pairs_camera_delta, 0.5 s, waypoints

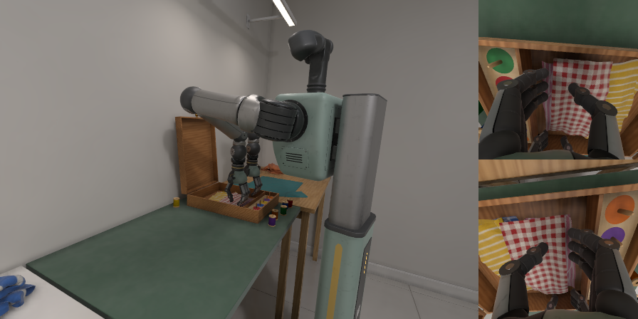R 58 172 1262, -6 99 16, 89 13 -44, 32, tips 0 -26 145, 23 23 146, 0 24 146, -23 24 146. L -14 193 1115, -5 99 16, -89 -11 44, 32, tips 0 26 145, 23 -24 147, 0 -24 146, -23 -24 147. Base. Camera 437, 5 -99 -16

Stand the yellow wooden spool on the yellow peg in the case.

R: position x=+2 y=-33 z=-6 grip=+1 thumb thumb_x=+0 thumb_y=+0 thumb_z=+0 index index_x=+0 index_y=+0 index_z=+0 middle middle_x=+0 middle_y=+0 middle_z=+0 ring ring_x=+0 ring_y=+0 ring_z=+0 | L: position x=+2 y=-33 z=-5 rotation rx=+0.0 ry=+0.0 rz=-0.1 grip=+1 thumb thumb_x=+0 thumb_y=+0 thumb_z=+0 index index_x=+0 index_y=-1 index_z=+0 middle middle_x=+0 middle_y=-1 middle_z=+0 ring ring_x=+0 ring_y=-1 ring_z=+0 | base forward=+0 left=+0 turn_left=+0.0
